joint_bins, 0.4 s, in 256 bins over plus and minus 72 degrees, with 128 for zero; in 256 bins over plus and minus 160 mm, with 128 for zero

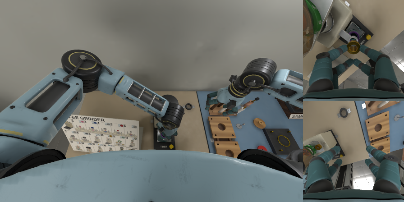R joints 54 87 -64 136 -99 84 -20, 332 -298 1058, 0 0 -100, -34 -94 0, 59, tips 19 -38 131, 19 37 131, -19 38 131, -19 -38 131. L joints 82 -4 -116 105 -105 68 -29, 255 -74 936, 0 0 -100, -79 -61 0, 24, tips 18 20 130, 19 -20 131, -19 -7 127, -19 6 126. Torso joints 840. Base. Head 0 62. Camera 118 -2 1521, 47 0 -88, 0 -100 0

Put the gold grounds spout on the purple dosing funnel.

128 128 128 128 128 128 128 135 128 128 128 128 128 128 128 128 128 128 128 128 127 128 126 129 125 127 129 21 128 128 128 128 128 128 128 128 128 128 128 128 128 128 128 128 128 128
